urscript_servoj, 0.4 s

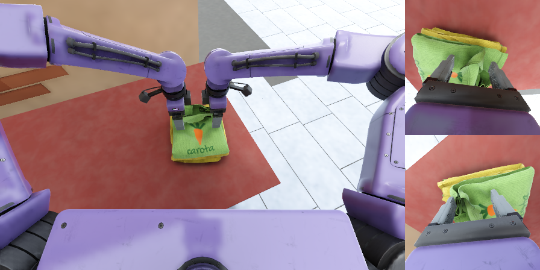R joints 115 22 62 101 -46 -81 -2, 465 -44 120, 0 0 -100, -100 -9 0, 80. L joints 133 17 42 107 -35 -64 -8, 454 83 121, -1 0 -100, 100 9 -1, 80. Torso joints 720. Base. Head 0 62. Camera 114 0 617, 47 0 -88, 0 -100 0
servoj([2.0065, 0.3778, 1.0744, 1.7600, -0.8003, -1.4216, -0.0412]) # right
rq_move(37) # right
servoj([2.3136, 0.3041, 0.7339, 1.8737, -0.6091, -1.1099, -0.1438]) # left
rq_move(38) # left
set_torso([0.720])
set_base([0.000, 0.000, 0.0000])
set_head([0.0012, 1.0805])

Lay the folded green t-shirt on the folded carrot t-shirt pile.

servoj([2.0255, 0.3938, 1.0655, 1.8165, -0.8752, -1.3720, -0.0070]) # right
servoj([2.3460, 0.2946, 0.7208, 1.9265, -0.6822, -1.0485, -0.0982]) # left
set_base([0.000, 0.000, 0.0003])
set_head([-0.0006, 1.0810])
